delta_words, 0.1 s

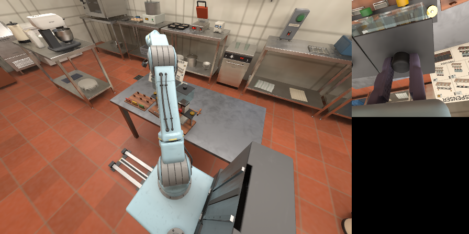R -120 417 755, 0 100 0, -78 0 63, 24. Base. Camera 777, 0 76 65, 100 0 0

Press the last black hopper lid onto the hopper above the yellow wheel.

R down 6 tipaway 0 close 24 B500500500
